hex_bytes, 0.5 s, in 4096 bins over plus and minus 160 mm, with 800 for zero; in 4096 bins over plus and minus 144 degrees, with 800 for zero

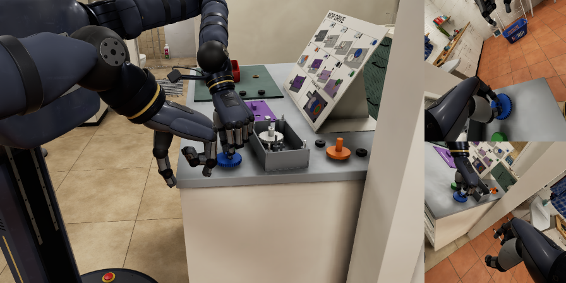R -47 280 449, 0 100 0, 90 0 43, 27, tips 15 17 124, 15 75 125, 6 43 74, -10 41 66, -21 39 59. L 22 373 686, 0 100 0, -39 1 92, 1, tips 15 -34 124, 16 -57 126, 7 -43 71, -10 -40 63, -21 -40 57. Base. Camera 1286, -2 45 89, 100 4 0

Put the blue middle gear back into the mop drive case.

800800800800800800B908008008008008008008008008008008008008008008007FE7FF72B800800800FEF7FD7EE7F980080C8018017FE7CA8027FC7CD7FA7FF7E6800800800
